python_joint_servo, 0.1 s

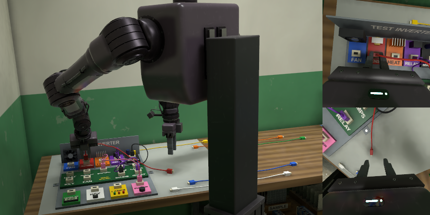R joints 59 56 -96 121 -70 -31 123, 303 -198 939, 0 0 -100, 44 -90 0, 43. L joints 62 11 -92 51 -37 -15 83, 636 -2 900, 39 -28 -88, -58 -82 0, 17. Torso joints 904. Base. Camera -612 840 1442, 66 -71 -23, -74 -67 -5
right.servo_j([1.028, 0.982, -1.677, 2.107, -1.217, -0.543, 2.155])
right.gripper.move(0.043)
left.servo_j([1.077, 0.193, -1.600, 0.893, -0.640, -0.267, 1.454])
left.gripper.move(0.017)
torso.move(0.904)
base.move(0.000, 0.000, 0.000)

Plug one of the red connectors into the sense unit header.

right.servo_j([0.965, 0.940, -1.696, 2.062, -1.154, -0.600, 2.201])
right.gripper.move(0.030)
left.servo_j([1.065, 0.172, -1.606, 0.853, -0.627, -0.254, 1.439])
left.gripper.move(0.000)
